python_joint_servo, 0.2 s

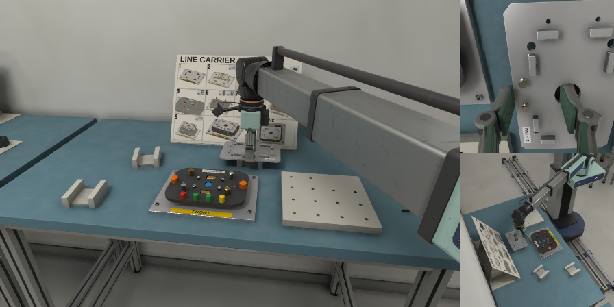R joints 64 90 199 199 0 -90 -63, 430 -768 895, 0 0 -100, 0 -100 0, 48. Torso joints 630. Base. Camera 385 -22 1279, 12 -88 -46, -99 -14 0
arm.servo_j([1.110, 1.573, 0.199, 0.199, -0.003, -1.575, -1.105])
arm.gripper.move(0.048)
torso.move(0.630)
base.move(0.000, 0.000, 0.000)

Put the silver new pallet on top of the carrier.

arm.servo_j([1.108, 1.594, 0.198, 0.198, -0.003, -1.595, -1.103])
arm.gripper.move(0.038)
